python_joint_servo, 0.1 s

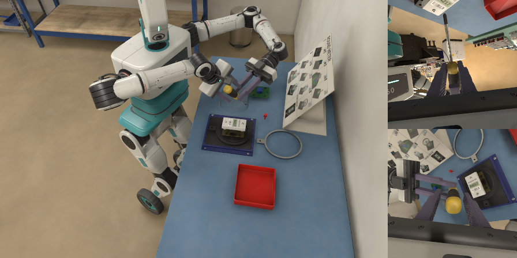R joints 138 33 -112 107 -43 50 -105, 423 19 271, 16 58 -80, -18 -78 -60, 56. L joints 102 52 -99 95 -15 62 -79, 431 46 242, -22 -91 -35, 97 -23 0, 26. Torso joints 324. Base. Camera 852 -764 1057, -42 52 -75, 81 59 -5
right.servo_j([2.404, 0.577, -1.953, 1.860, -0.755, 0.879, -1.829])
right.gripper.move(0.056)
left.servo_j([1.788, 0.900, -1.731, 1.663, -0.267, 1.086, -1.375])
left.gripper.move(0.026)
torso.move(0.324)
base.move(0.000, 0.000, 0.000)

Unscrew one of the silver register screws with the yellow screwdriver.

right.servo_j([2.406, 0.580, -1.952, 1.861, -0.754, 0.881, -1.828])
right.gripper.move(0.016)
left.gripper.move(0.000)
